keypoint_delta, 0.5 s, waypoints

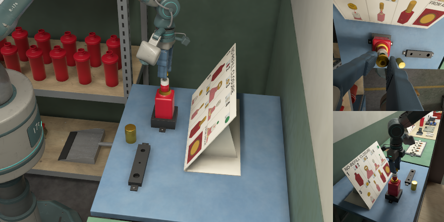R -11 927 1317, -5 99 -14, -31 -14 -94, 27. Base. Camera 1955, 0 64 77, 100 0 0

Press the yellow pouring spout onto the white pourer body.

R502518500500499494504501505 B500500500
